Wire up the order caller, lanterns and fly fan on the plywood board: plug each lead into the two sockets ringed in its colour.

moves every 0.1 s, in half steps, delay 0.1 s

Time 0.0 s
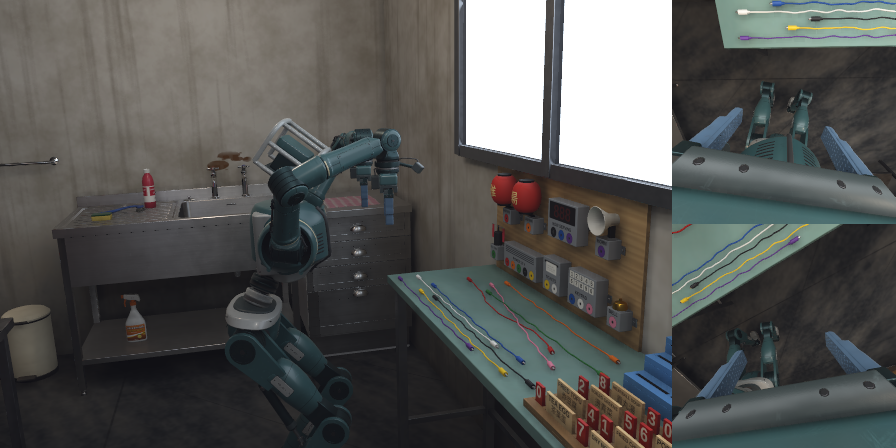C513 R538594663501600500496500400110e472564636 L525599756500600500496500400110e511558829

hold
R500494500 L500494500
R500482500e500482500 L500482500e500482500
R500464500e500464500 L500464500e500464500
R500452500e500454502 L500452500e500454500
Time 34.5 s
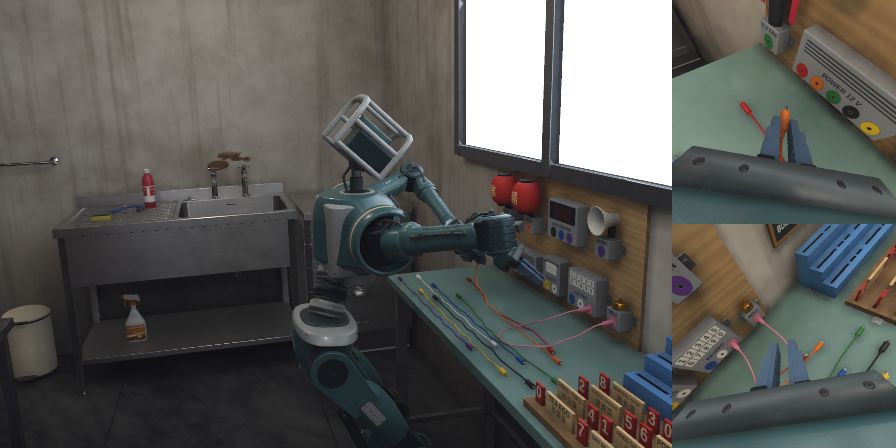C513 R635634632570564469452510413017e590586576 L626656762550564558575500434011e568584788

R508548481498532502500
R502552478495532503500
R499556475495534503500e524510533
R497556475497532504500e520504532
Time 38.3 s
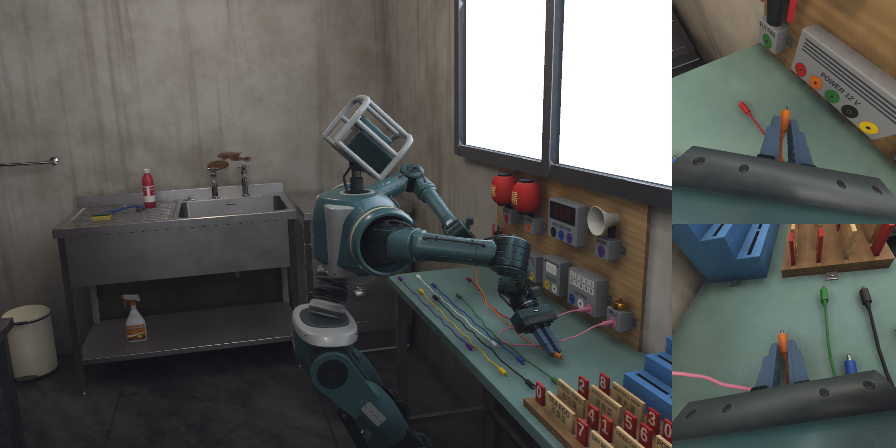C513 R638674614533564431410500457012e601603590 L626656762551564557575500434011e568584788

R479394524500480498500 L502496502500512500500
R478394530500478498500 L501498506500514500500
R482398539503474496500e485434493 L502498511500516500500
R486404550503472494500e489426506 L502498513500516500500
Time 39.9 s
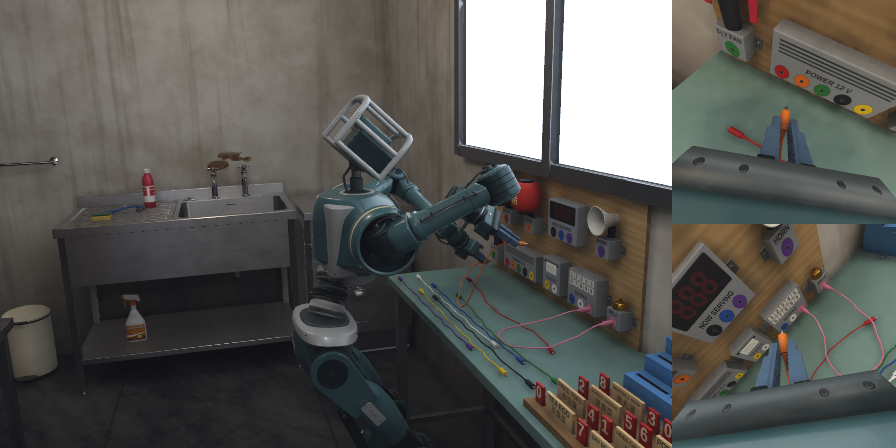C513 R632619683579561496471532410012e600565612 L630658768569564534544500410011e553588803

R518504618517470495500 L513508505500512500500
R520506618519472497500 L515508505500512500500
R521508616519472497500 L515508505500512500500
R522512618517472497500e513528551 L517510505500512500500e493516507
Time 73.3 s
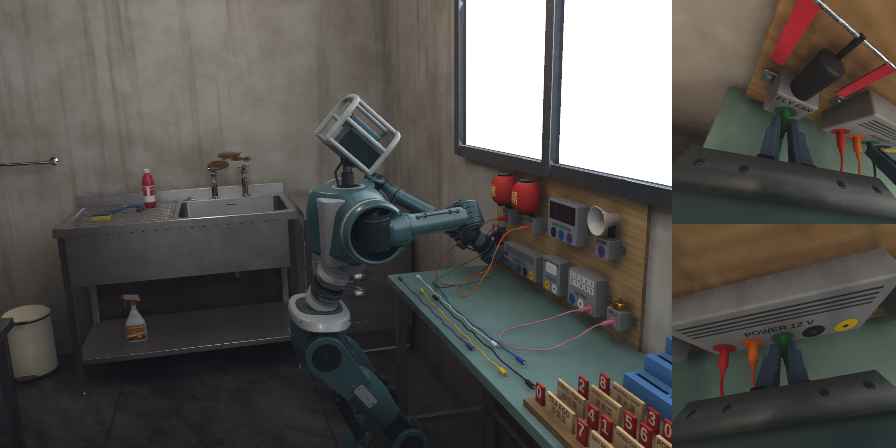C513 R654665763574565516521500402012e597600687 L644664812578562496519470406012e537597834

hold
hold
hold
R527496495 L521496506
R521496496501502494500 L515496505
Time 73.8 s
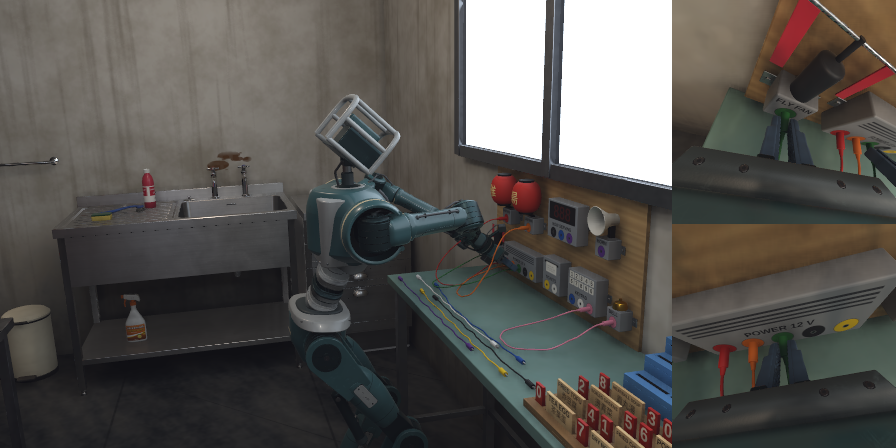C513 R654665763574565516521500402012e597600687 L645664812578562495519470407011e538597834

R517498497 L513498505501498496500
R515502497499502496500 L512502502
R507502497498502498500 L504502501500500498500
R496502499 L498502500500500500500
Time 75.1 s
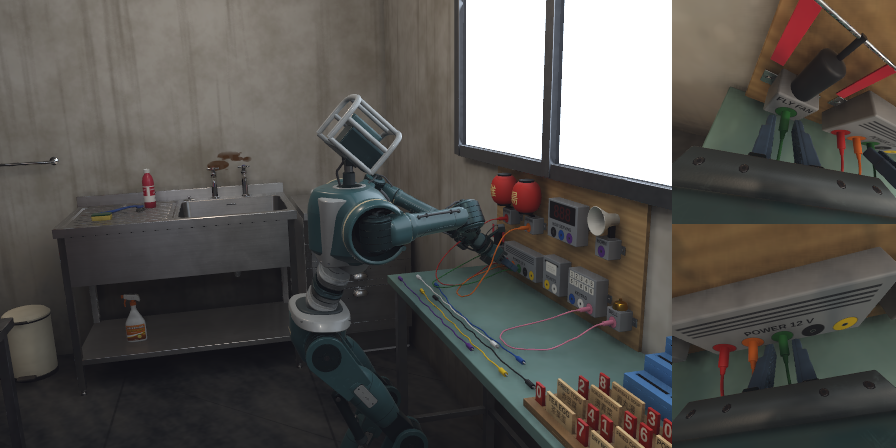C513 R654665762575565515520500402024e597599687 L644664812578562496519470407023e536598835

R484488497 L484488501
R467474493500502500500 L467474502
R442460486500510500500 L453462501504492503500
R422454480502520500496 L445456501507484505503
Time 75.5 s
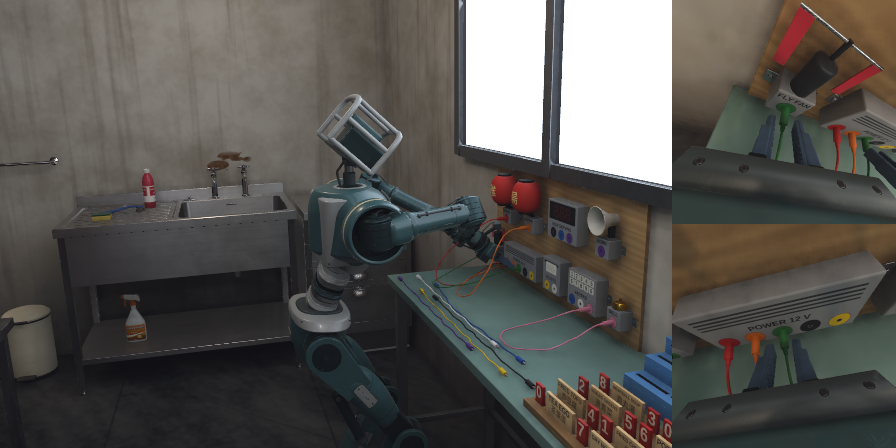C513 R649661762575565514519500402024e598597686 L640660813578562497520470407023e533597836

R410452472504528501500 L443456499507480505500
R407458465504530501500 L443462499507478505500
R406462459504532503500 L444466497507474507500
R410466451504532503500 L444472495509472508500e487488502
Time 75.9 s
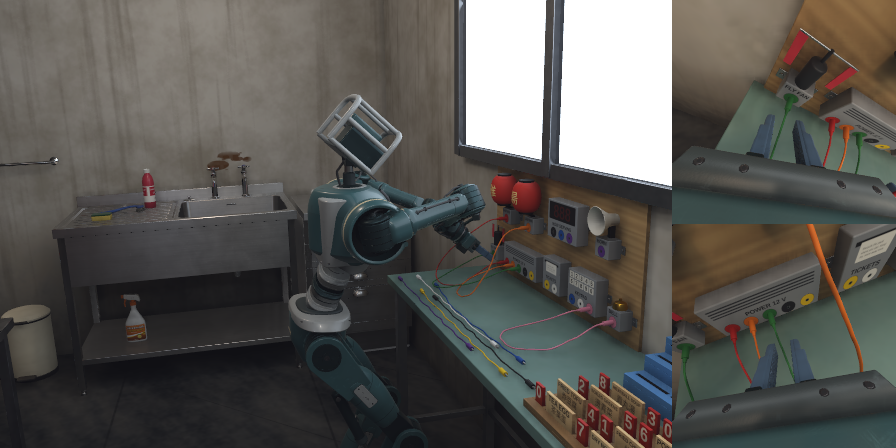C513 R630651755576565501499503400020e597588686 L627651813575565512535476410026e523595839

R416472440504534503500 L447476491509472508500e498486500
R420478429502534502500 L445480489507470507500e505484497
R431484415502536500500e498474487 L445484489507468507500e513488494
R443490405502538500500e491450484 L445488489509468508500e525488495
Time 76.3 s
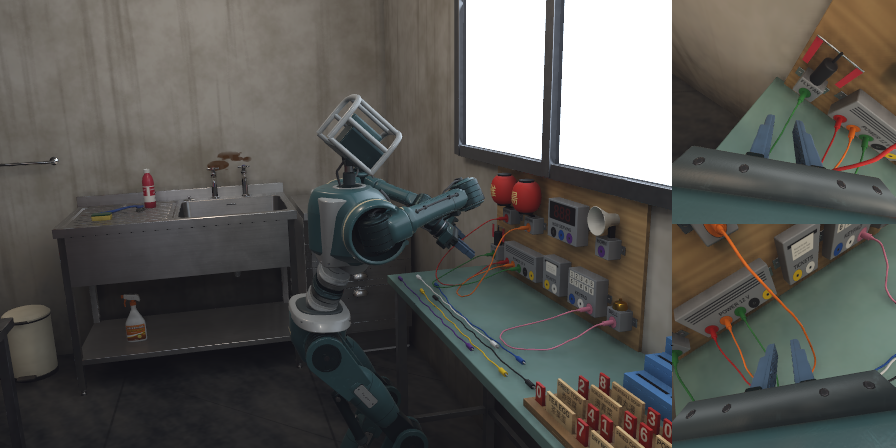C513 R612646742573567485476505403020e596583685 L615646810567568531555483418026e521593839

R459496396500538502500e485432481 L447494488508468510500
R471504388500538502500e489440471 L449498488508466510500
R484508387500536502500e493450464 L454500487509468508500
R492512386500536502500e501466453 L454506485507470507500
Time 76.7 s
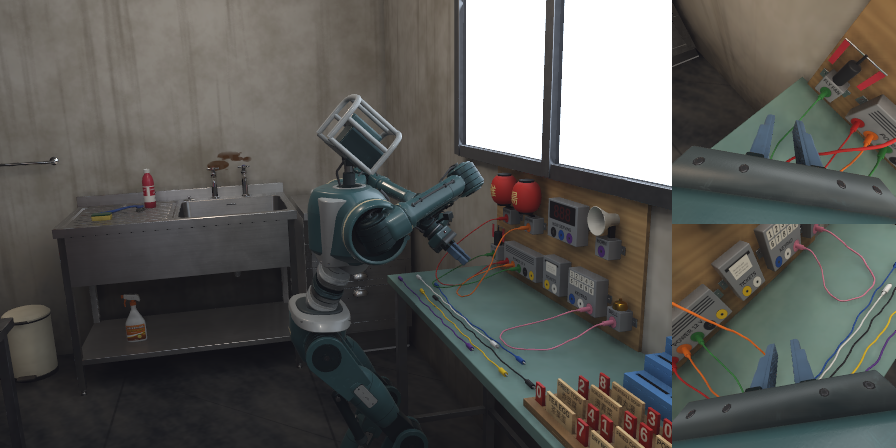C513 R604645720566567467451505413020e594571680 L604645808552569550574491434026e527590837

R496516387500536502500 L454510483507470507500
R500518386499534504500 L455512481507470505500
R504518389499534504500 L458518477505472505500
R503520391498534502500 L454524475503472505500
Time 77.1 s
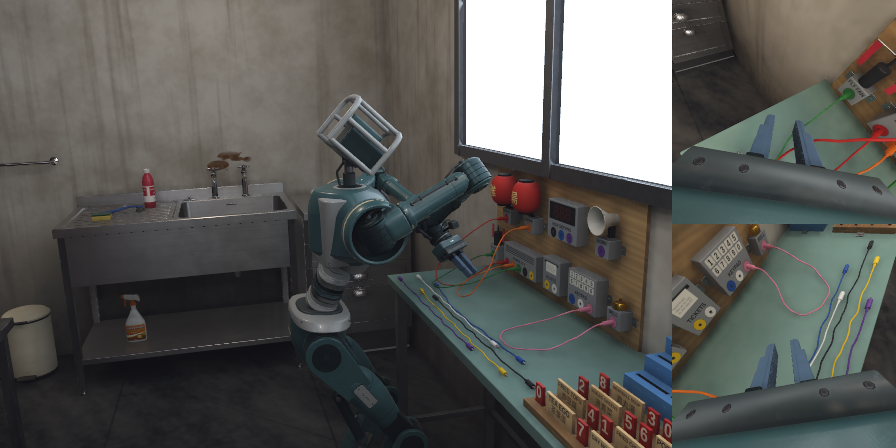C513 R603648695555568452431504428020e596567668 L594647804537568563587497451026e538589833

R503522393498534502500 L455528471504472503500e558496467
R503524393498534502500 L453532468504472503500e564486456
R503528393498534502500 L454536466504472503500e565484450
R502532398498534502500e506528420 L455542471504472501500e564490445
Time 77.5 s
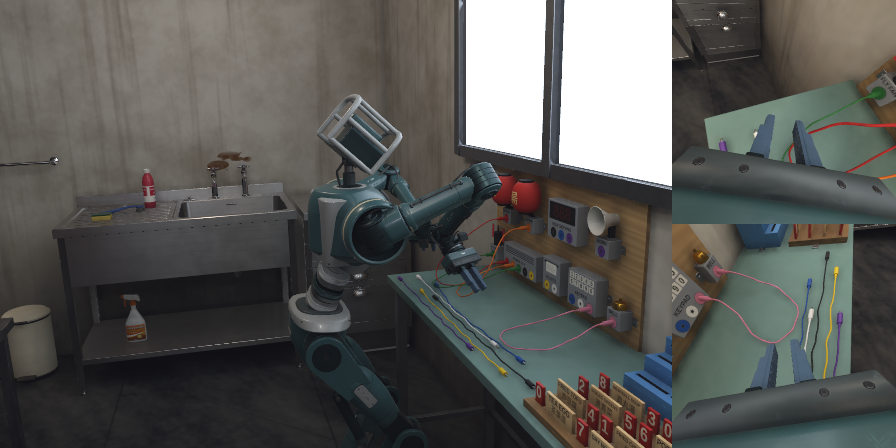C513 R604653672540568439415502447020e599569652 L584653797522567571595501470026e550588826

R503540403496534501500 L462548478504472499500e558494444
R504546407494534501500 L470548486504472499500e545508458
R504544429494528499500 L480540496502478498500
R503536454494520499500 L489530504502484498500
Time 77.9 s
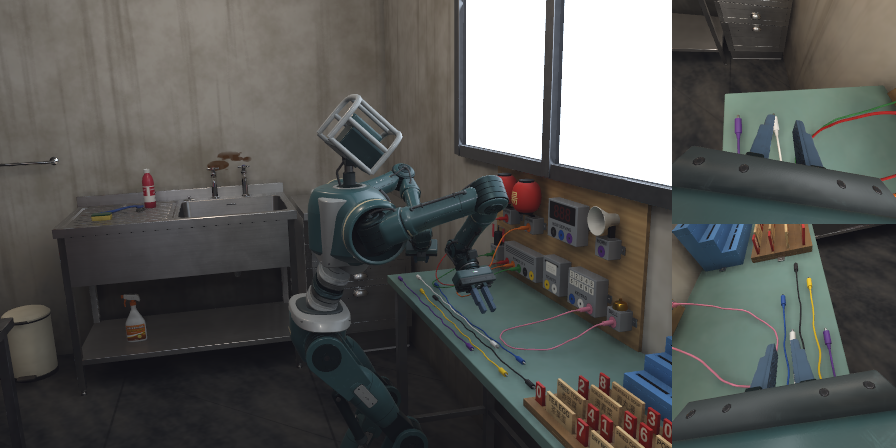C513 R605662651522566428405500470020e600575637 L577663793508565576599501490026e562588815

R502520478 L495514503
R502506492498502500500
R500500500 L500500500
hold
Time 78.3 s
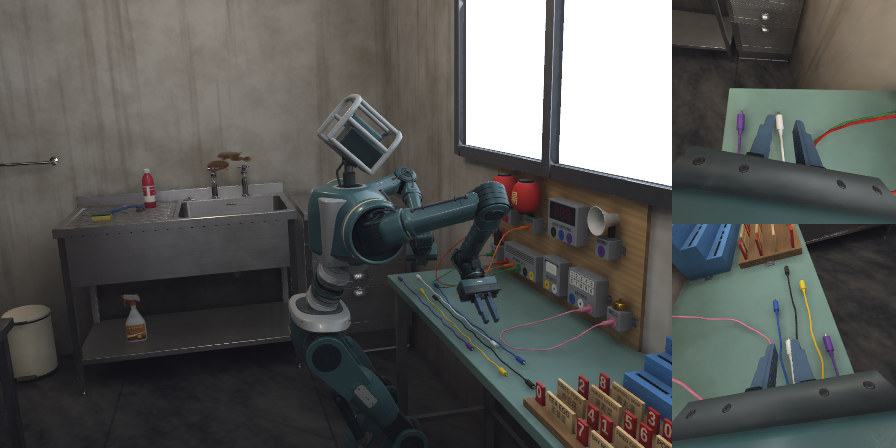C513 R606666647518564425403500476020e601579634 L576666793504564577600500494026e564591814

hold
hold
hold
L502500498
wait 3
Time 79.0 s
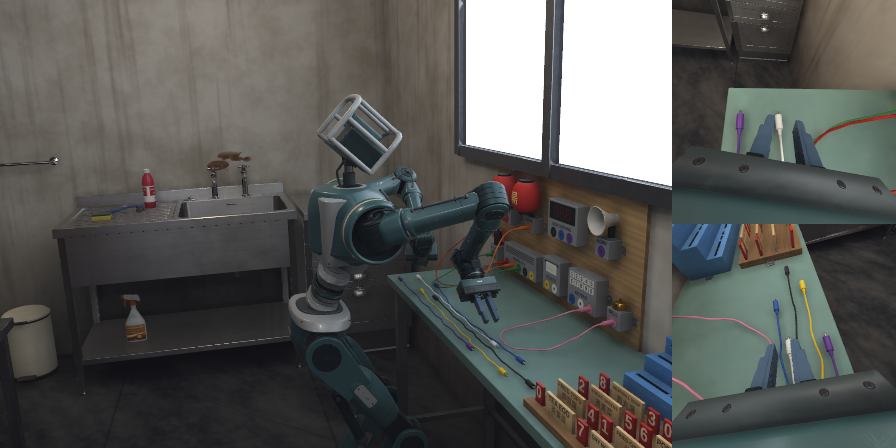C513 R606666647518564425403500476020e601579634 L576666793504564577600500494026e564591814

R496528509500502500493 L498526510
R493556517500504500500 L498554522498502500500
R493562513500504500500 L501560527
R497550504e511546508 L502548521
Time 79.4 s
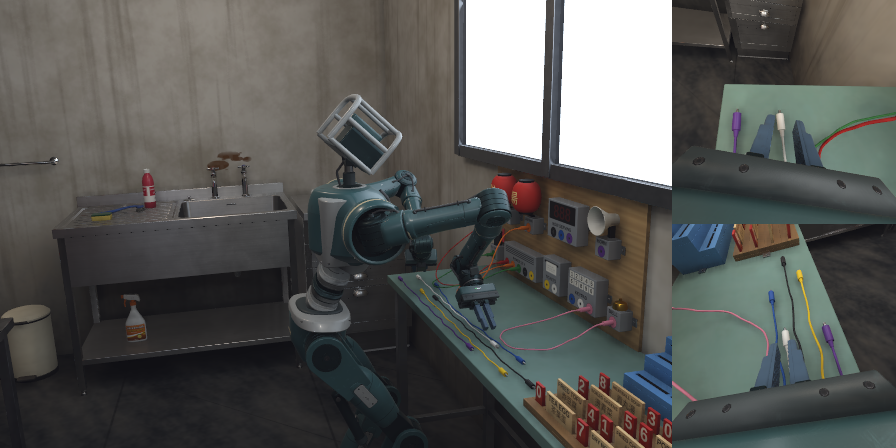C513 R605674649517564425402500478013e603584638 L576673796505564576600500494026e564594814

R501534496e504540489 L502534513500500500500
R502522492502500500507e500528480 L500522508
R501510494 L499510504
R502504492
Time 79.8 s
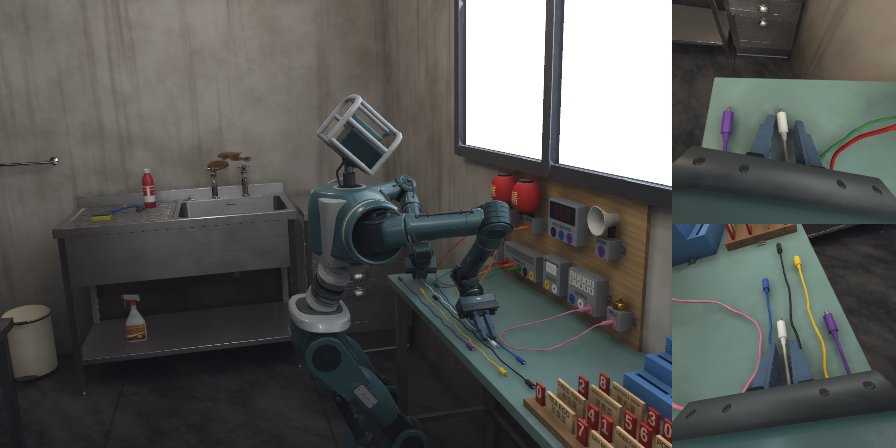C513 R604680649516564425402500479019e604592637 L576680799505564576600500494026e563598815

R505504485
R505504476
R506504471500500502500e493510466
R504504468e490518457
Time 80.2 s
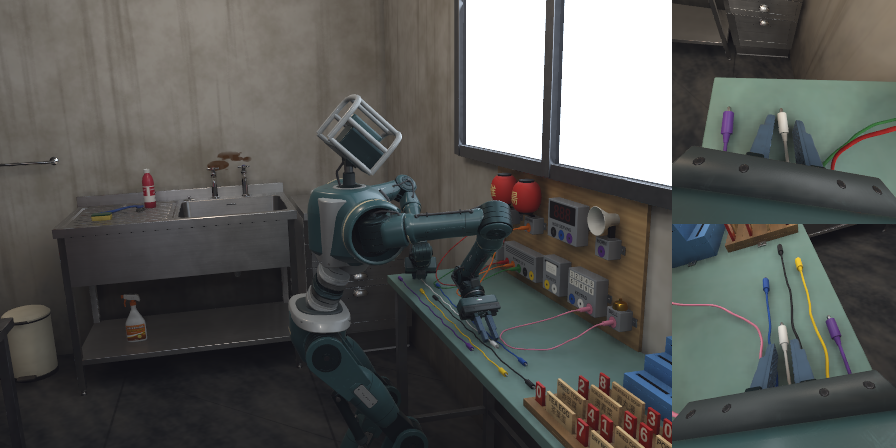C513 R605680646517564425402501478020e604592635 L576680799505564576600500494026e563598815

R502506478e493512472
Re497506485
R499504494500500502480 L500500500500500500473
hold
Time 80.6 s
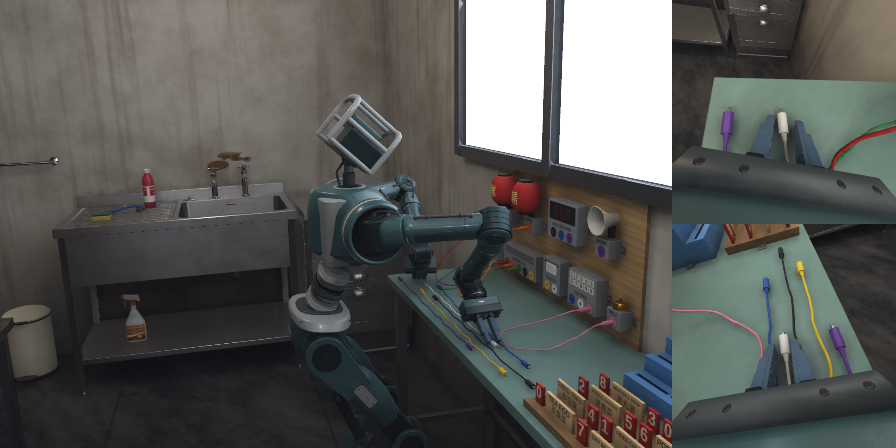C513 R606680643517564425402501478020e602594629 L576680799505564576600500494026e563598815

hold
hold
hold
hold
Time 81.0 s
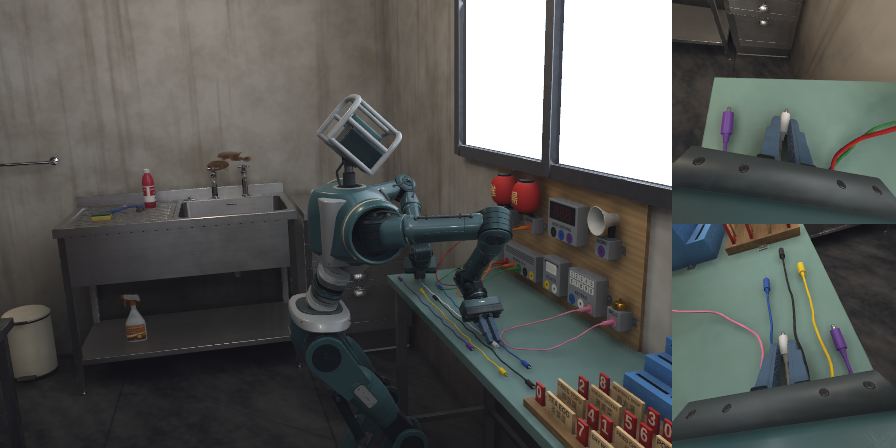C513 R606680642517564425402501478012e602594629 L576680799505564576600500494011e563598815

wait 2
R495486505 L502482492
R495468513500498502500 L501460484500502500500
R500454518500490500500 L505432474498508502500
R504448519500480500500 L513412468498516502500
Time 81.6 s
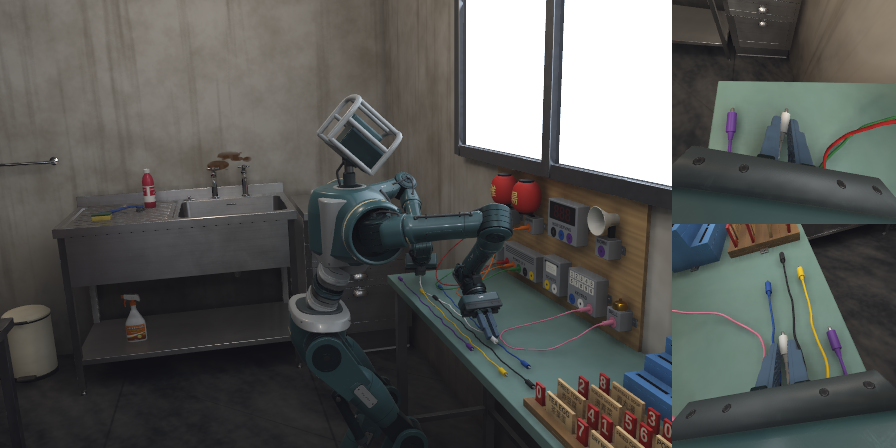C513 R606675644518564426403500477012e602592629 L576674797506565576600500492011e563596815

R509444518502472500500 L518404459498522502500e499432485
R515442517502470500500 L522408453498524500500e502416470
R519440516500470500500 L527414444498524500500e507416456
R526442513500470500500 L531422435500526500500e507414444
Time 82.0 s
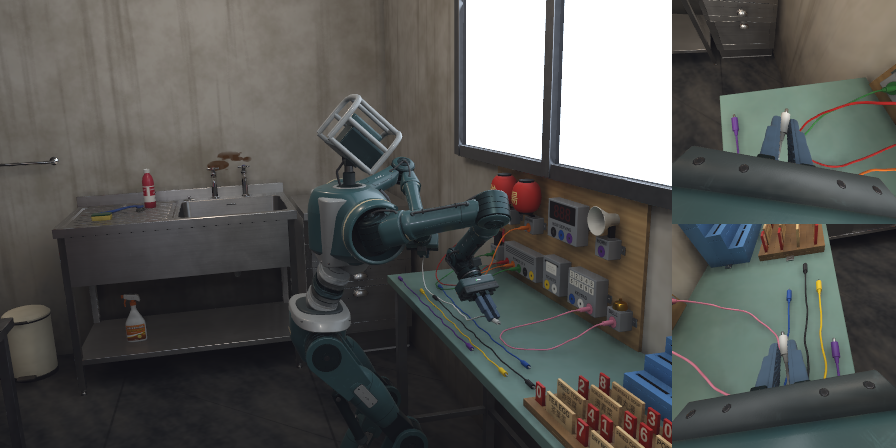C513 R608663648533565432410500457012e600583628 L580654787518566573597500476011e563581812

R530444512502468500500 L535432425500528500500e509424436
R535448511502466498500 L537440418498528498500e506428428
R539454510500468498500 L540452412498530498500e508444428
R544462507500468500500 L543464407499532496500e516468432
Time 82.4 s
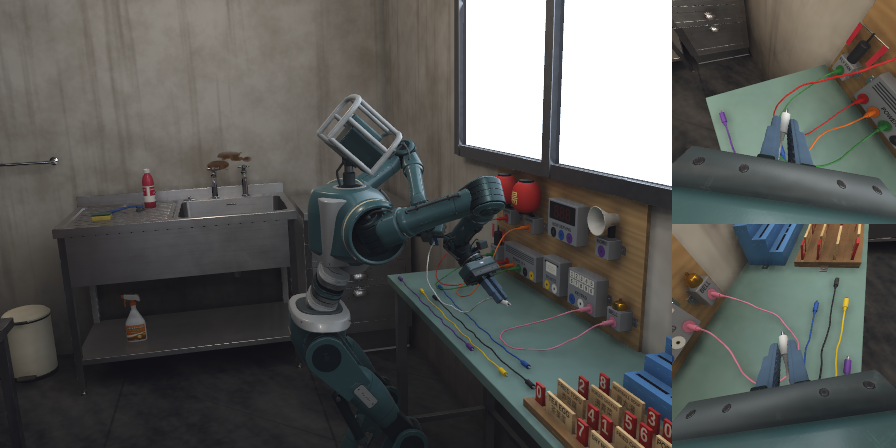C513 R615651651549566442423502437012e595573622 L588639771533566567590499457011e564564799

R547472507502466500500e471492453 L544476401497532495500e521488435
R547480507504466499500e474514444 L545486399497532495500e521496437
R551490508504466499500e474526444 L545496397497532495500
R553500509502466498500e478536447 L549504398495532495500
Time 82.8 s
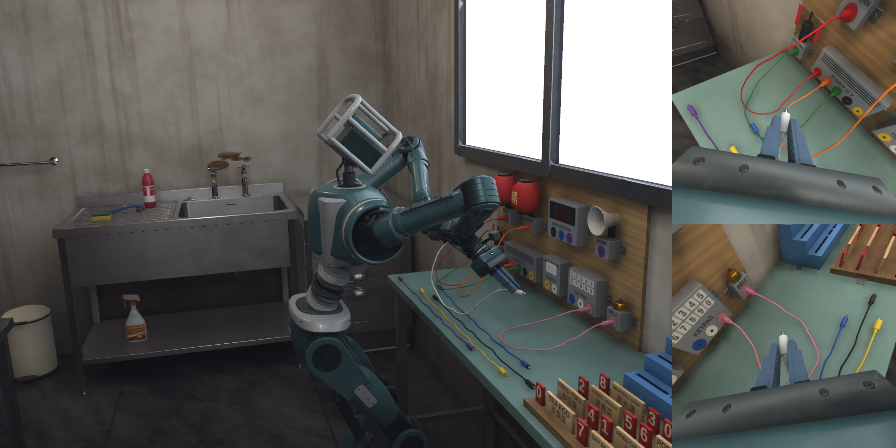C513 R625645653562566457441504420012e589571613 L597635749550566556577496437011e568560784

R553510509502466498500e481542453 L552514400495532495500
R555516511502466498500e482544456 L556522403495534495500
R556522515504466501500e485550462 L562528412497534495500
R555526519504466501500e488554467 L569536420497532495500e525542468
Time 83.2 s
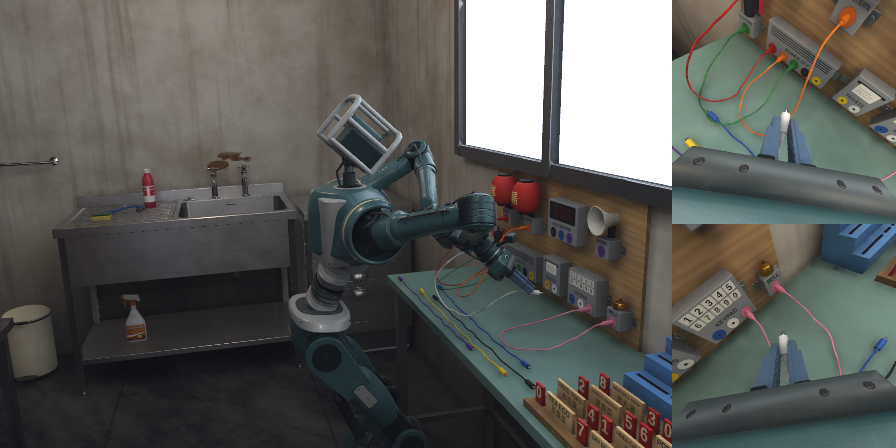C513 R637648655571566475462505408012e585579602 L609638728564566541560491420011e573563771

R555530519502466500500e491548476 L578542428496532497500e525548476
R555534523500466500500e495540483 L582546439498532498500
R554534527500466500500e503534496 L585546450500528498500
R554534527500468500500 L590548459500526500500
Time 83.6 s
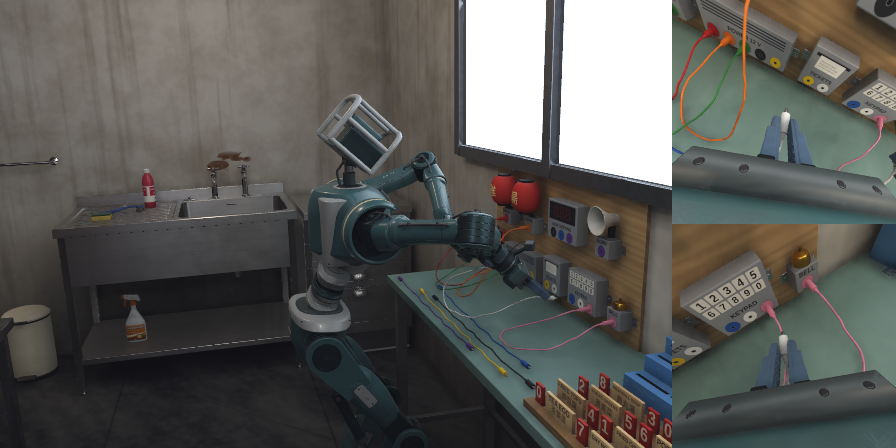C513 R649654659575566494487506401012e583589597 L626646713572564525540490409011e578572764

R552530527498470500500 L594546470500522500500
R549530530496472497500 L596546478502520500500
R547528530495476497500e520520520 L595546484504516499500e514562482
R547526528494478499500e520522520 L594546490506512499500e513578484
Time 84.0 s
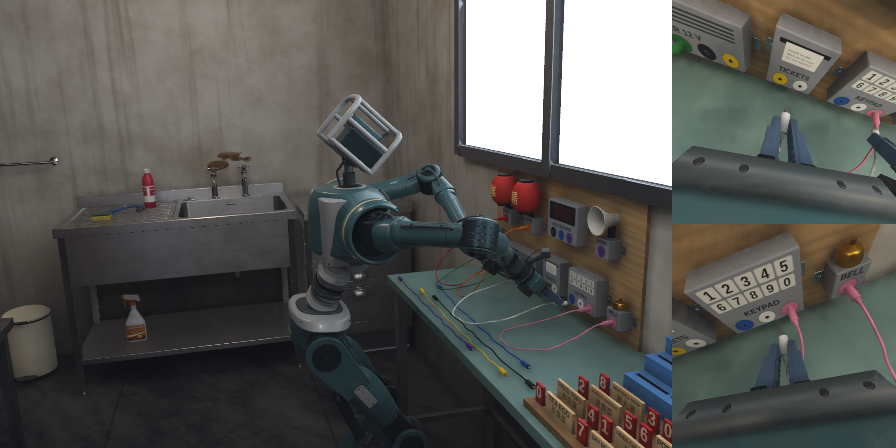C513 R660661665575565509508504400012e586593600 L646656706575565514526491404011e581582760

R538518524496482499500 L578538495506510501500e509568484
R527512518496488497500 L557526501504506501500e505550487
R513504509 L530512502
hold
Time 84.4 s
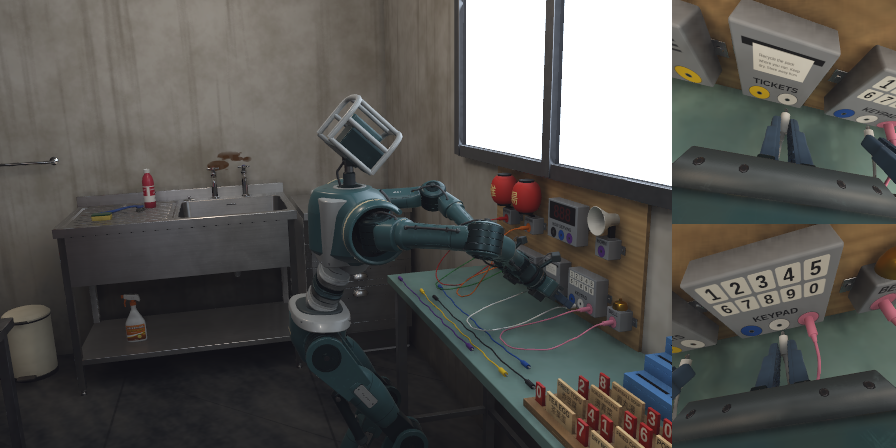C513 R668664669575564515519500402012e590596604 L660663705575564512520495402011e583596756

R500500500500500500500
hold
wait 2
L500502502
hold
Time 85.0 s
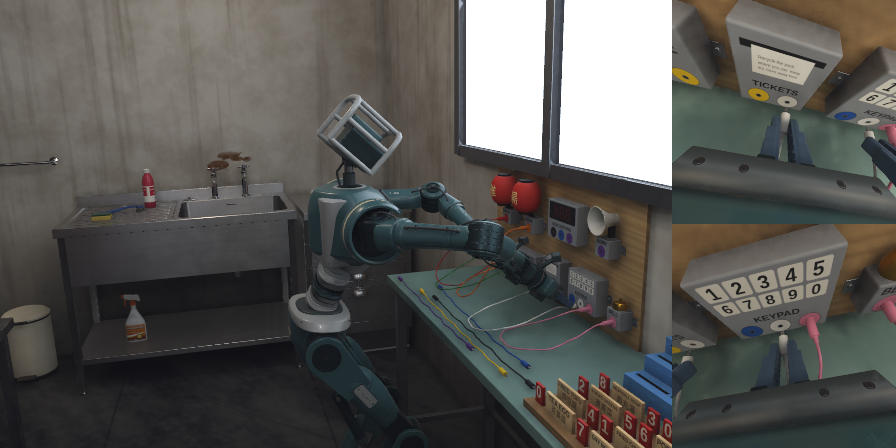C513 R668664670575564515520500402012e590596604 L661663705576564512520495402011e583597756

hold
hold
R506496499 L508500502
R514496501 L516502501502500500500
R516496503 L516502501
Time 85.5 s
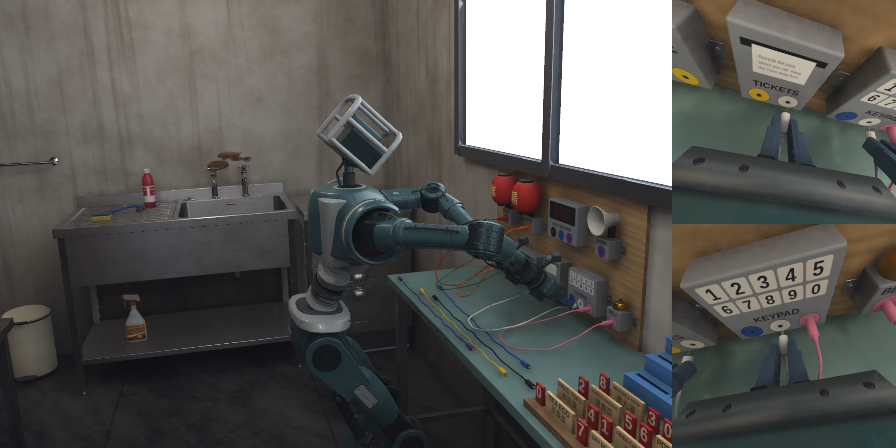C513 R668664670575564515520500402012e590596605 L661663705576564512520495402011e583597756

R516498503 L514500503
R518498502 L515500505
R526498503501500496500 L519502506
R534496505501500494500 L525500509500500498500
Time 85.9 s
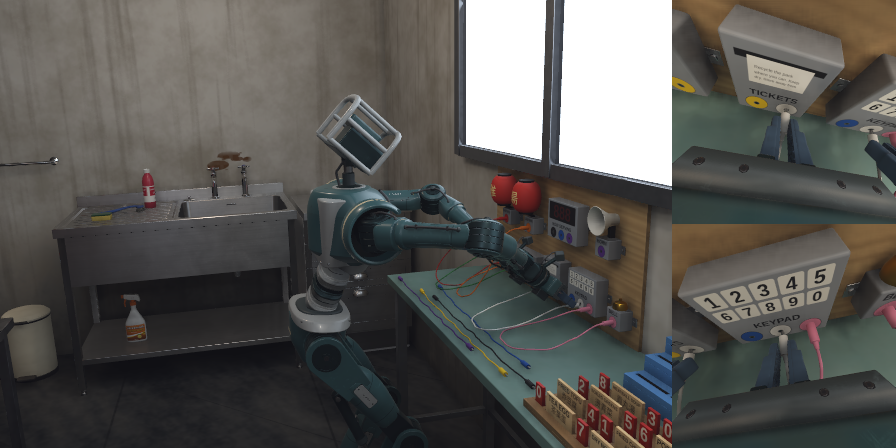C513 R670664670574566515520500402012e591596606 L664663706575564513520496402011e583599755

R542494506 L530500512
R544492507 L534500515501500496500
R542494506502500490500 L535500517501500494500
hold
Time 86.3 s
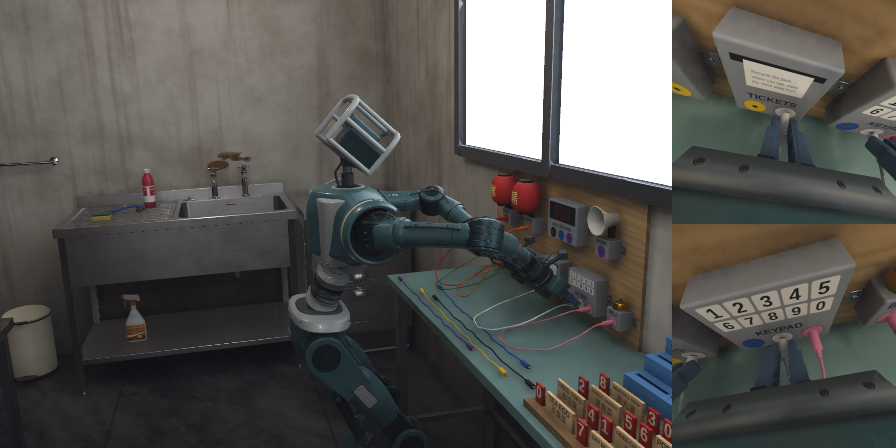C513 R673663671574565516520500402012e592596608 L666663706575565512519496402011e583600754

L529498518501498494500
hold
hold
hold
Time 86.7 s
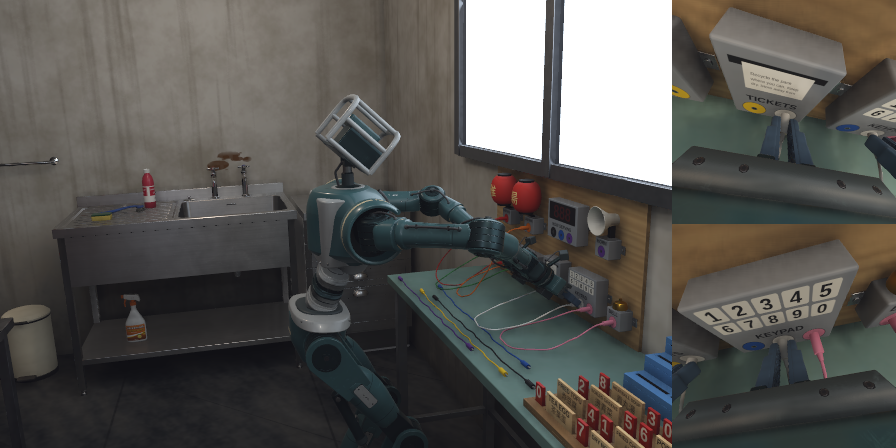C513 R673663671575564516520501402012e593596608 L666664706575565512519496402011e583600754

R520498500499500496500 L524496513
R516498499 L518496510501498496500
R515502499498500498500 L515498509
R511504498 L511502506
R504504499 L504502503500498498500
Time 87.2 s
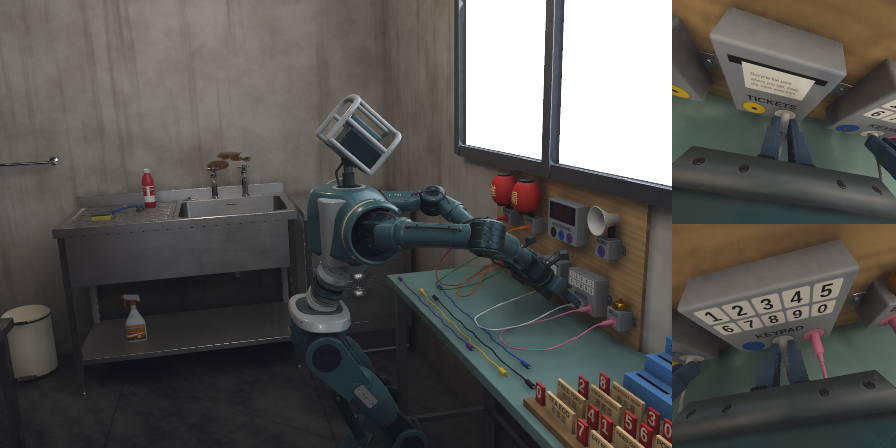C513 R673663671575564515520500402012e593596608 L666664706575565512519496402011e583600754

R496504497500500500500 L496500497
L495500497
R496504497
L495500497500500502500
